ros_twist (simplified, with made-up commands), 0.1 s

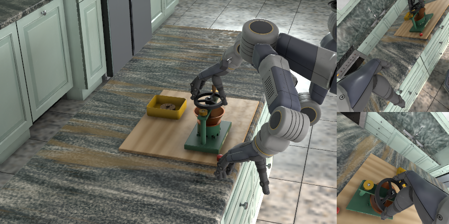R 500 -221 1047, 1 3 -100, 94 -34 0, 96, tips 14 -12 123, 21 103 125, 4 101 125, -12 97 121, -28 97 106. L 369 290 1084, 0 0 -100, -82 57 0, 96, tips 15 12 123, 21 -105 124, 4 -106 125, -13 -107 122, -28 -104 102. Base. Camera 384 1392 1865, 14 -87 -47, -99 -14 -3

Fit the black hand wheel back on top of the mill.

right_twist: {linear: {x: 0.004, y: -0.008, z: -0.020}, angular: {x: 0.00, y: 0.00, z: 0.00}}
right_gripper: {position: 0.084}
right_thumb: {thumb_x: 0.000, thumb_y: 0.000, thumb_z: 0.000}
right_index: {index_x: 0.000, index_y: 0.000, index_z: 0.000}
right_middle: {middle_x: 0.000, middle_y: 0.000, middle_z: 0.000}
right_ring: {ring_x: 0.000, ring_y: 0.000, ring_z: 0.000}
right_little: {little_x: 0.000, little_y: 0.000, little_z: 0.000}
left_twist: {linear: {x: 0.000, y: 0.000, z: 0.000}, angular: {x: 0.00, y: 0.00, z: 0.00}}
left_gripper: {position: 0.096}
left_thumb: {thumb_x: 0.000, thumb_y: 0.000, thumb_z: 0.000}
left_index: {index_x: 0.000, index_y: 0.000, index_z: 0.000}
left_middle: {middle_x: 0.000, middle_y: 0.000, middle_z: 0.000}
left_ring: {ring_x: 0.000, ring_y: 0.000, ring_z: 0.000}
left_little: {little_x: 0.000, little_y: 0.000, little_z: 0.000}
cmd_vel: {linear: {x: 0.000, y: 0.000}, angular: {z: 0.00}}
